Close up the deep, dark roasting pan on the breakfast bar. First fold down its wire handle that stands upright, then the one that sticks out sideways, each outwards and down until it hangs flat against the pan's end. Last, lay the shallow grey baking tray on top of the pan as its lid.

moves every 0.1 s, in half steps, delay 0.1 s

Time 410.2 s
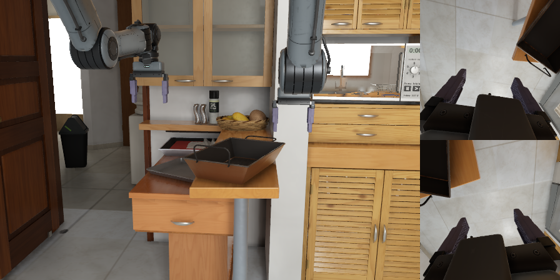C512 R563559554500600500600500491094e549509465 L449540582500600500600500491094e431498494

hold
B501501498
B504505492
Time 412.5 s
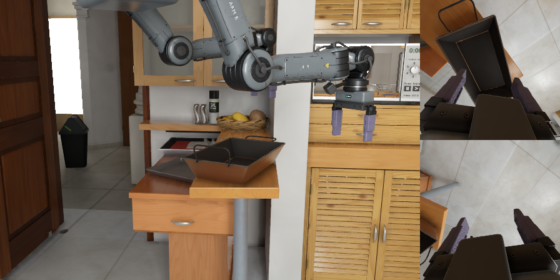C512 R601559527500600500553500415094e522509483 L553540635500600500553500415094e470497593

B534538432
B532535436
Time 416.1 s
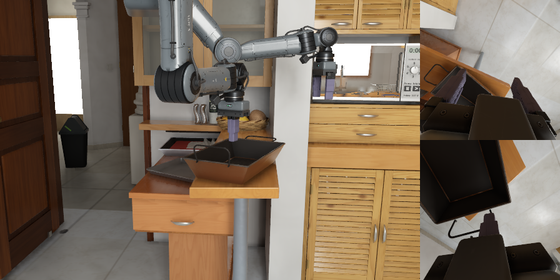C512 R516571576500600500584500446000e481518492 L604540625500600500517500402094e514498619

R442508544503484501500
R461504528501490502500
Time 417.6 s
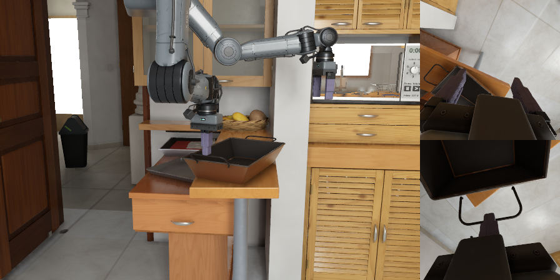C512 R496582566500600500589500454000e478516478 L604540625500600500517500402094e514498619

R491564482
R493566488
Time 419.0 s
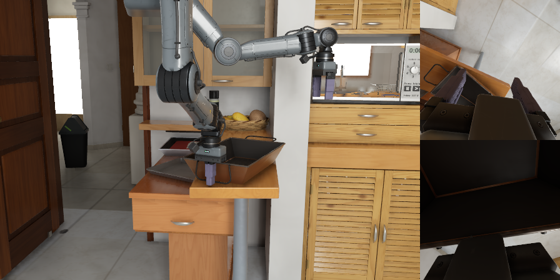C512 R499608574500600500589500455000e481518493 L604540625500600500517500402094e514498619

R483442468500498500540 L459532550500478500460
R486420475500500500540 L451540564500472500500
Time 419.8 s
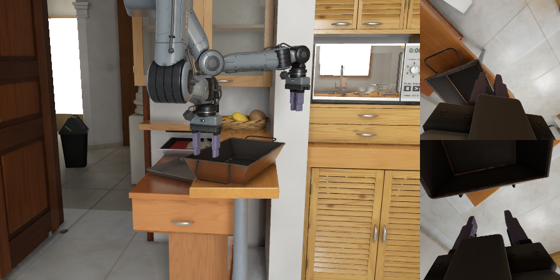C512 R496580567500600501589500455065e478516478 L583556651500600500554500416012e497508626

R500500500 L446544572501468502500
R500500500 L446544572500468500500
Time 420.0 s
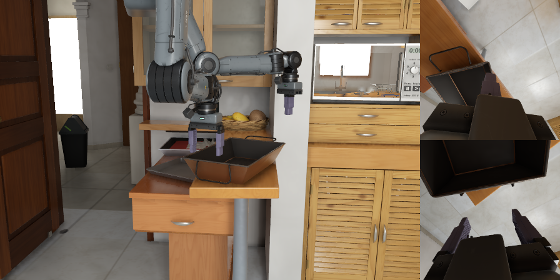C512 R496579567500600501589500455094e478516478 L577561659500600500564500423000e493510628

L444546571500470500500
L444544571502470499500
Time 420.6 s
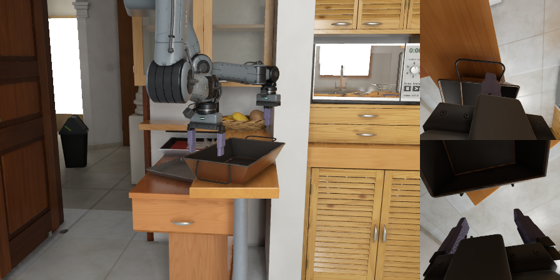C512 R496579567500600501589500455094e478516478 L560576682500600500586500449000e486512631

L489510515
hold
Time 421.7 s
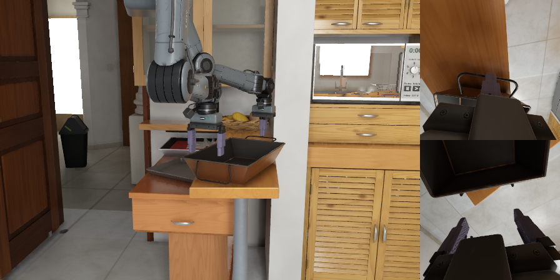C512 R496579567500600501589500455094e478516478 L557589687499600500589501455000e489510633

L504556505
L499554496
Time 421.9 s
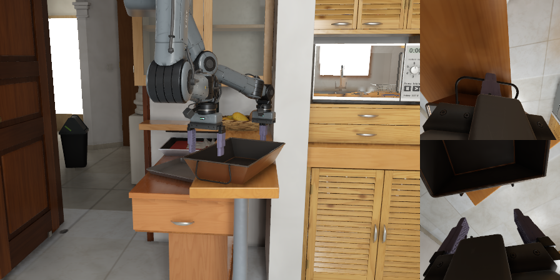C512 R496579567500600501589500455094e478516478 L557596688500600500589501455000e492509635

L490546478
L483538466
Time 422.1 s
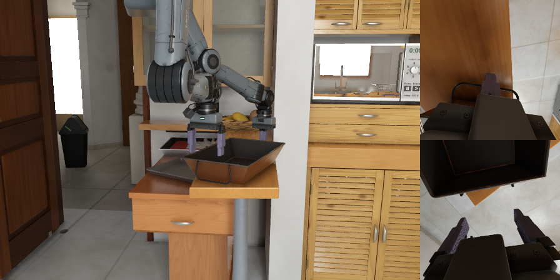C512 R496579567500600501589500455094e478516478 L557602688500600500589500455000e495507637

L479526457
L480510458
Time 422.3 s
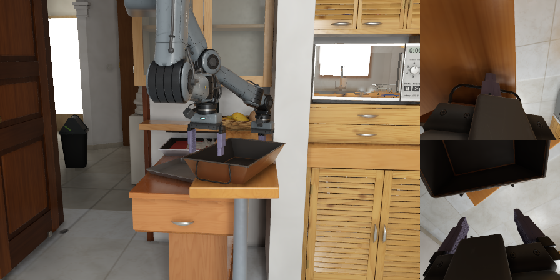C512 R496579567500600501589500455094e478516478 L555606684500600500589500455000e494508635

L483502466
L487500473
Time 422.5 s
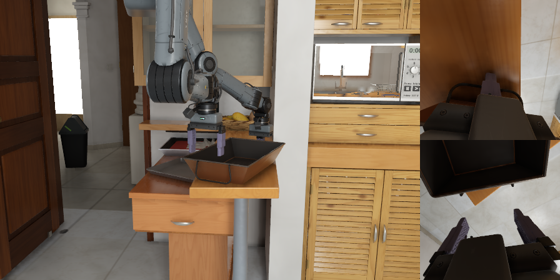C512 R496579567500600500589500455094e478516478 L553608680500600500589500455000e490510631

L492500486
L496500495
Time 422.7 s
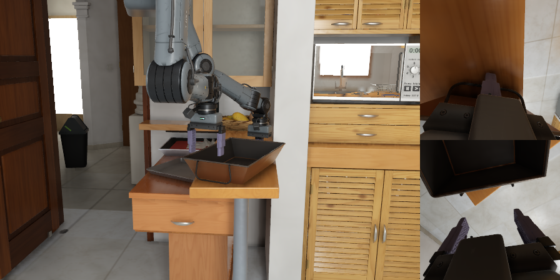C512 R496579567500600500589500455094e478516478 L552608677500600501589500455000e487512628

hold
hold
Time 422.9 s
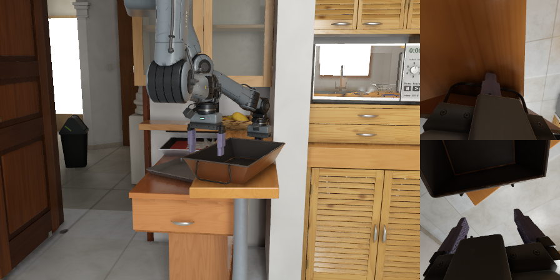C512 R496579567500600501589500455094e478516478 L551608676500600501589500455000e487512628

L508486514
L515468528
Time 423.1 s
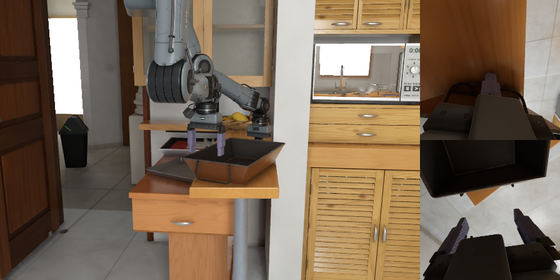C512 R496579567500600501589500455094e478516478 L551608676500600501589500455000e487512628

L520440535500498500500
L514418525
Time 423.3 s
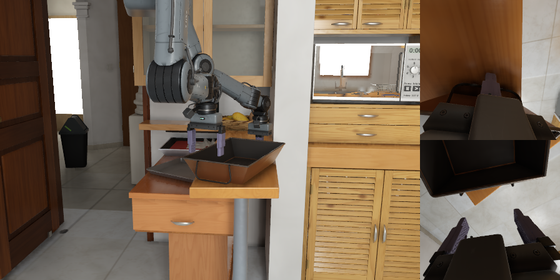C512 R496579567500600500589500455094e478516478 L553604679500600501589500455000e488511629

L508410516
L504414509
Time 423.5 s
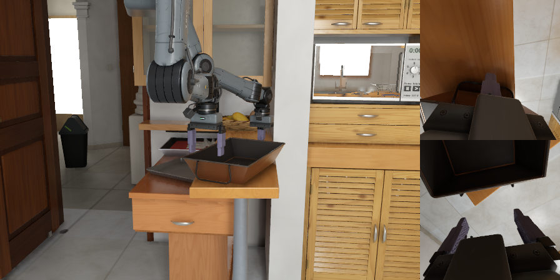C512 R496579567500600501589500455094e478516478 L555595682500600500589500455000e487512630

L502434506
L500458504
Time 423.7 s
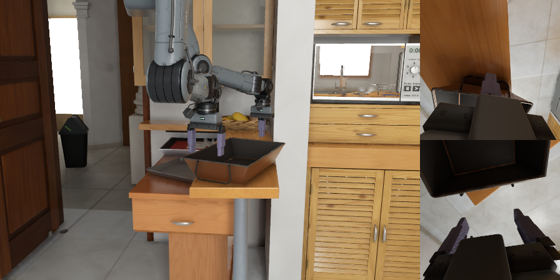C512 R496579567500600501589500455094e478516478 L555586683500600500589500455000e485512630

L501478502
hold
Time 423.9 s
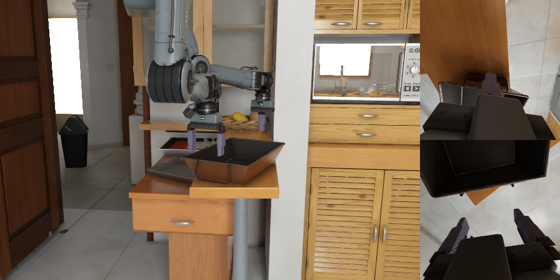C512 R496579567500600500589500455094e478516478 L555581684500600500589500455000e484513630

hold
hold
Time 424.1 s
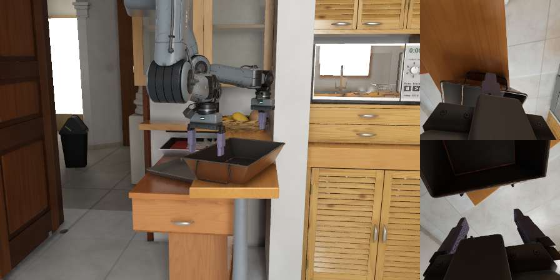C512 R496579567500600501589500455094e478516478 L555580684500600500589500455000e484513630

B499500501
B491499508
B478497521
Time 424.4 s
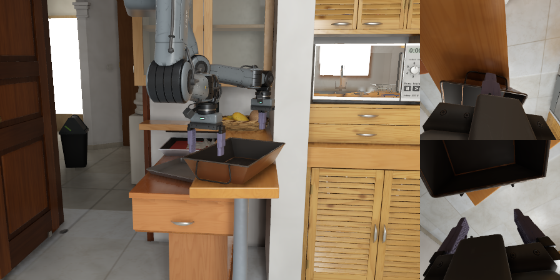C512 R496579567500600501590500455094e478516478 L555580684500600500590500455000e484513630

B463495535
B452494545
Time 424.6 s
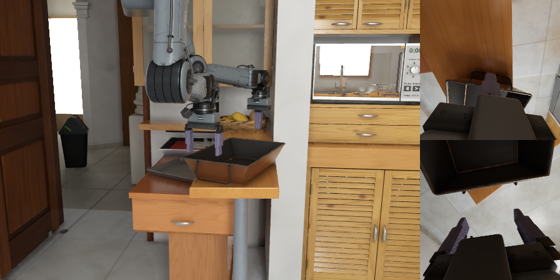C512 R492579567500600501591500458094e476516477 L548579685500600500591500458000e478512630

B446493550
B445493551
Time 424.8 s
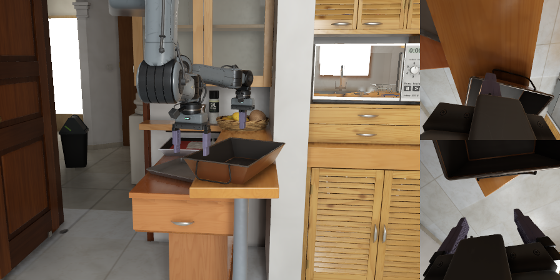C512 R481579566500600500593500464094e471516476 L528580688500600500593501464000e462512628

B450493547
B460495538
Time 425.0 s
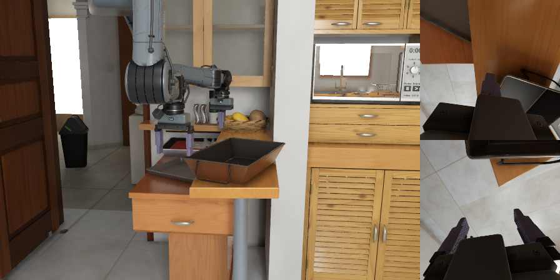C512 R467579563500600500596500472094e465516473 L505580689500600500596500472000e445513624

L504498500 B473497526
B488499512
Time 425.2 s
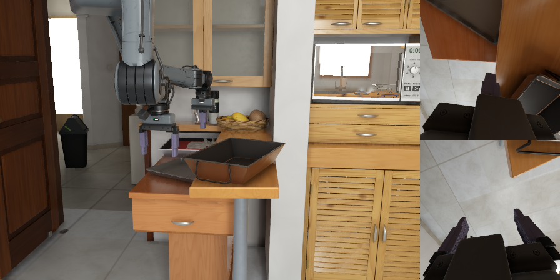C512 R457580561500600500598500478094e461516471 L487580688500600500598500478000e431513620

hold
hold
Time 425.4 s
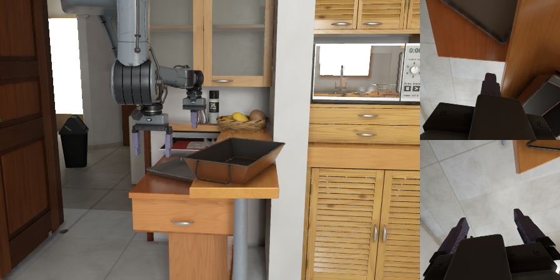C512 R453579560500600500598500480094e459516470 L480580688500600500598500480000e426513618

hold
hold
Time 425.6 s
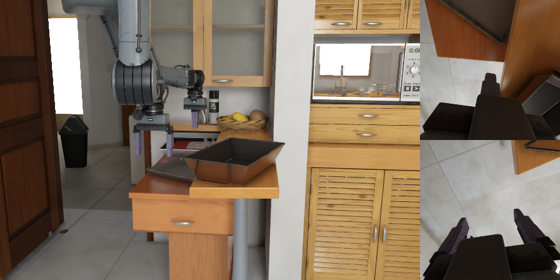C512 R455579560500600501598500480094e460516470 L482580689500600500598500480000e426513618

hold
hold
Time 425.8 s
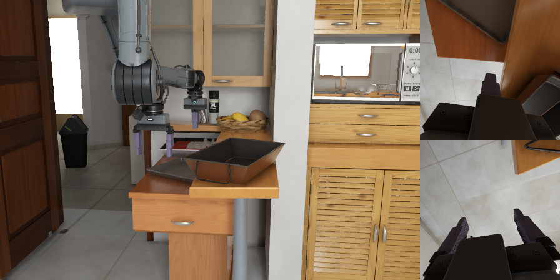C512 R455579560500600500598500480094e460516470 L482580689500600500598500480000e427513618

R500502500 L500502500
R500510500e500510500 L500510500e500510500
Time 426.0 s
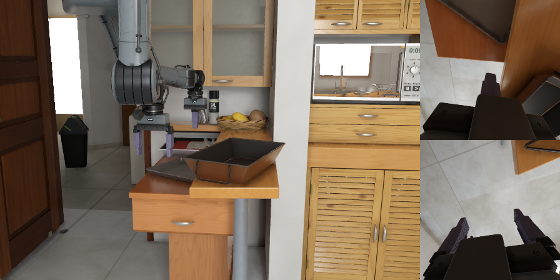C512 R454579560500600500598500480094e460516470 L482580689500600500598500480000e427513618

R500524500e500524500 L500522500e500524500
R500534500e500536500 L500536500e500536500
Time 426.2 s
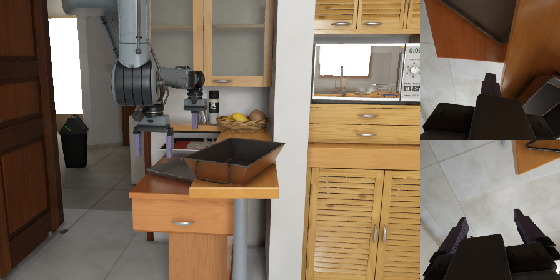C512 R454581560500600500598500480094e459517470 L482581689500600500598500480000e427513618

R500544500e500540500 L500544500e500540500
R500550500e500542500 L500550500e502540499
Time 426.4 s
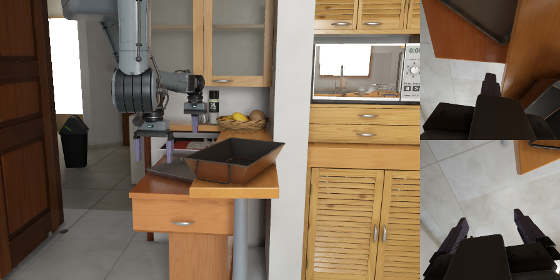C512 R454586560500600500598500480094e459521470 L482586688500600500598500480000e427517618

R500548500e500540500 L500548500e502540499
R500542500e500540500 L500542500e500540500
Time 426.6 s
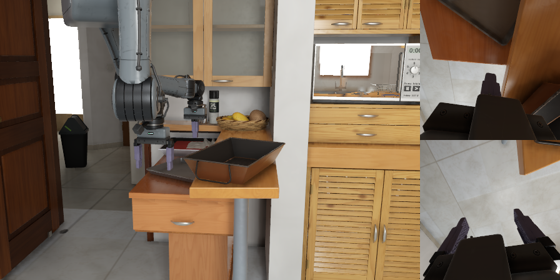C512 R454592560500600500598500480094e459525470 L482592688500600500598500480000e427522618

R500540500e500540500 L500540500e500540500
R500536500e500540500 L500538500e500540500
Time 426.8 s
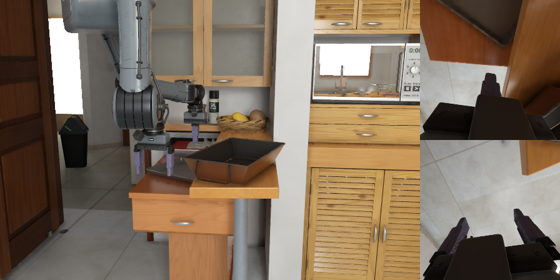C512 R454596560500600500598500480094e459530470 L482596689500600500598500480000e427526618

R500536500e500540500 L500538500e500540500
R500540500e500540500 L500538500e500540500
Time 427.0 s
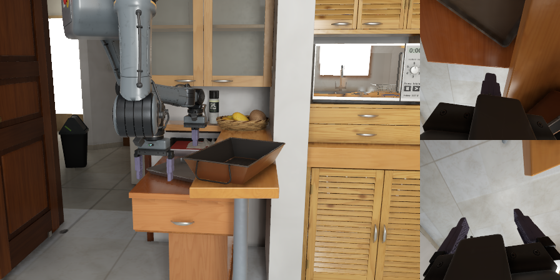C512 R454600560500600500598500480094e459534470 L482601688500600500598500480000e427530618

R500540500e500540500 L500538500e500540500
R500538500e500540500 L500538500e500540500
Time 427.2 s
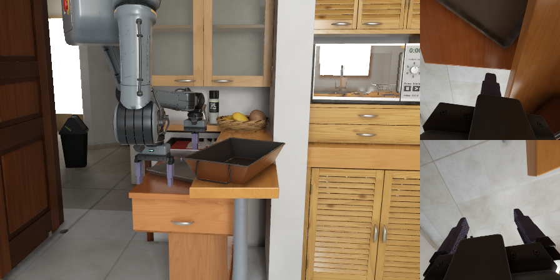C512 R454605560500600500598500480094e459539470 L481605689500600500598500480000e427535618

R500538500e500540500 L500540500e500540500
R500540500e500540500 L500540500e500540500
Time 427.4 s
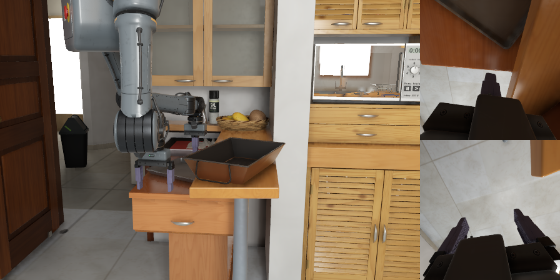C512 R454609560500600500598500480094e459543470 L482609689500600500598500480000e427539618

R500540500e500540500 L500540500e500540500
R500538500e500540500 L500538500e500540500
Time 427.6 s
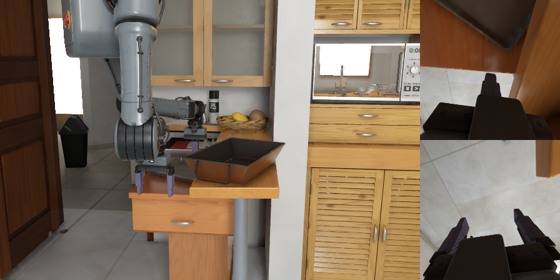C512 R454614560500600500598500480094e459547470 L481614688500600500598500480000e427544618

R500530500e500540500 L500530500e498540501
R500520500e500532500 L502520499e496534500
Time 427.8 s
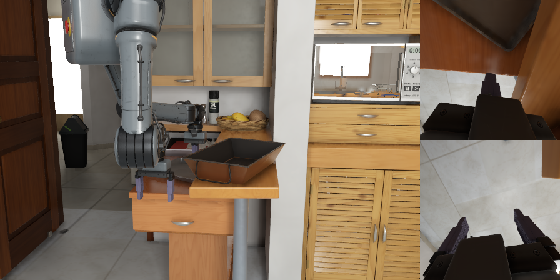C512 R454618560500600500598500480094e459552470 L481618688500600500598500480000e427548618

hold
hold
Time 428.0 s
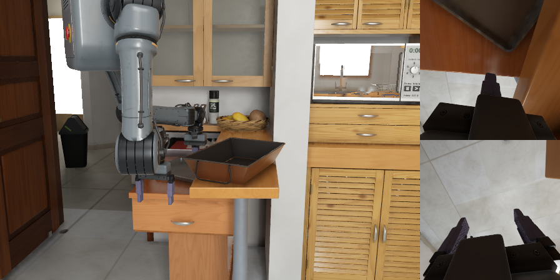C512 R454619560500600501598500480094e459556470 L482620688500600500598500480000e426552618

hold
hold
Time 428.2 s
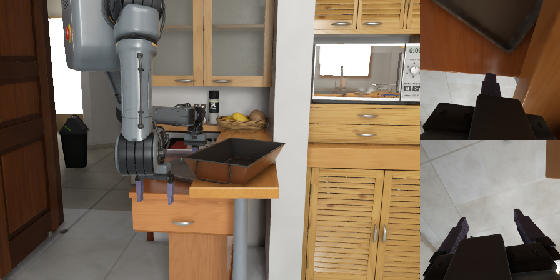C512 R454619560500600500598500480094e459556470 L482619689500600500598500480000e426553618

hold
L492504507503512501524
L483508517505528502500
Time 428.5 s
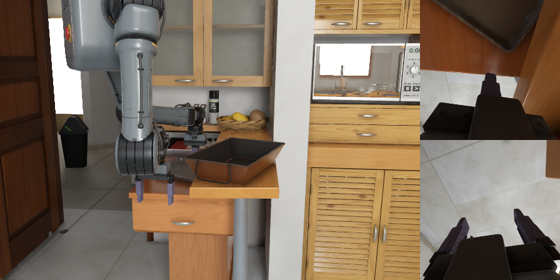C512 R454619560500600500598500480094e459556470 L482620688500600500598500480000e426552618

L475512524510542505500
L470516529512550504500
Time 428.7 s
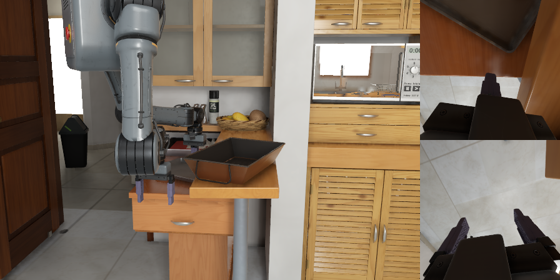C512 R455619560500600500598500480094e459556470 L480620690499600502595502470000e425553619

L467516532513554506500
L467516532513556506500
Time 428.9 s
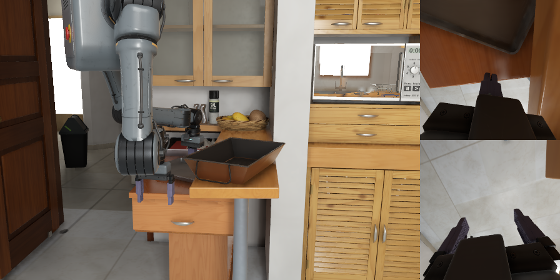C512 R454619560500600500598500480094e459556470 L477622693498600507588505453009e421553620

L470516533515558505500
L469516531514558503500
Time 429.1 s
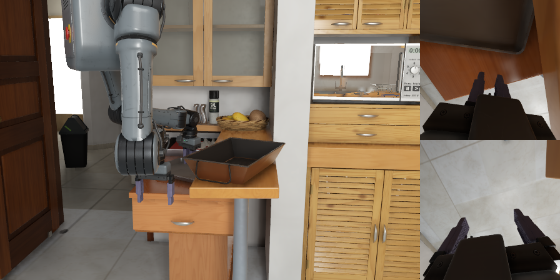C512 R454619560500600500598500480094e459556470 L473624697498599513576510435024e417553622

L467516532512556504500
L468514534513556506500
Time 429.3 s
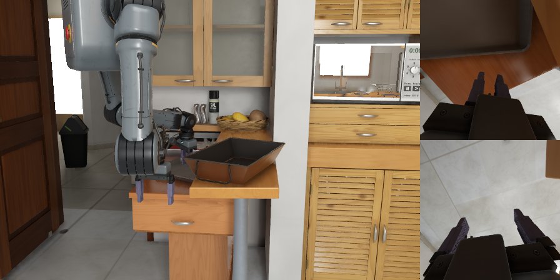C512 R454619560500600500598500480094e459556470 L470626700500598518559515421024e413553623

L470514533513556506500
L471516530513556506500
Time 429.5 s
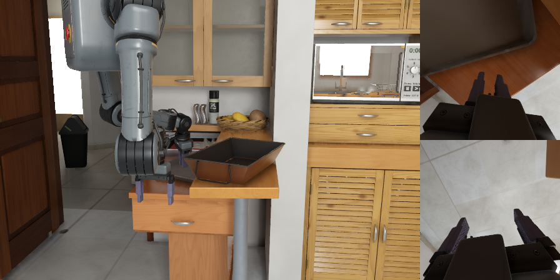C512 R454619560500600500598500480094e459556470 L466627704502597523540520411024e408553625

L471516530515558505500
L471516530515558505500
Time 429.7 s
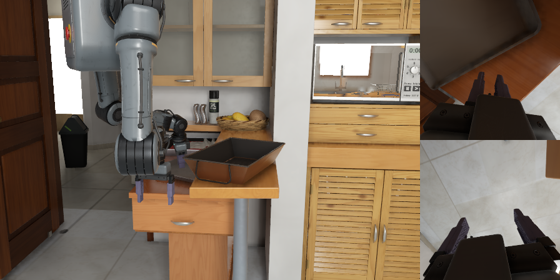C512 R454619560500600500598500480094e459556470 L463629708505596527519526405024e404552627

L471514530512556504500
L471514530512556504500
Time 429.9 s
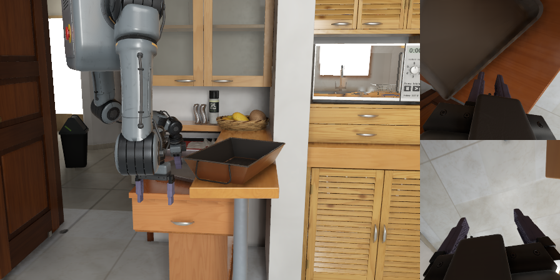C512 R454619560500600500598500480094e459556470 L460631711510595531497531405024e398550631

L472514528512554504500
L475514524510548505500e474482527
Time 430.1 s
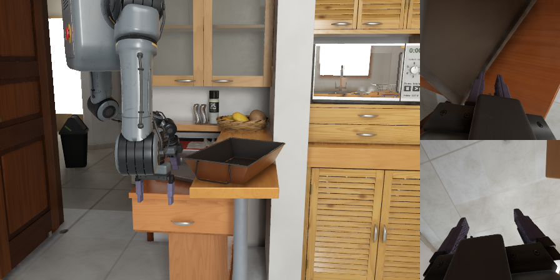C512 R454619560500600500598500480094e459556470 L457632714515593533476536410024e394548634

L482510520508538503500e484486519
L488506513507526502500
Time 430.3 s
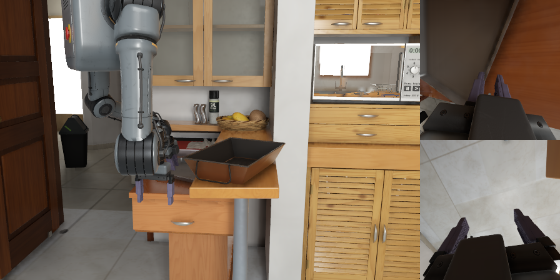C512 R454619560500600501598500480094e459556470 L454634717520592533459539417024e391546638

L494502507504512500500
hold
